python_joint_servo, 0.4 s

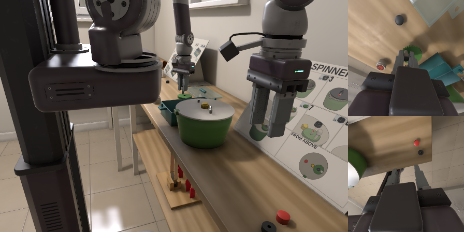R joints 30 2 37 119 0 21 -27, 293 -320 191, 1 0 -100, -4 -100 0, 45. L joints 26 34 34 99 0 12 9, 373 338 72, 1 0 -100, 56 -83 0, 16. Torso joints 830. Base. Camera 9 -627 364, 29 87 -39, 95 -31 2
right.servo_j([0.518, 0.037, 0.642, 2.084, 0.002, 0.371, -0.477])
right.gripper.move(0.045)
left.servo_j([0.446, 0.594, 0.592, 1.731, 0.001, 0.216, 0.152])
left.gripper.move(0.016)
torso.move(0.830)
base.move(0.000, 0.000, 0.000)

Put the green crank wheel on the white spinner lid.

right.servo_j([0.518, 0.039, 0.642, 2.083, 0.002, 0.371, -0.478])
left.servo_j([0.314, 0.348, 0.560, 1.916, 0.000, 0.311, 0.336])
left.gripper.move(0.000)
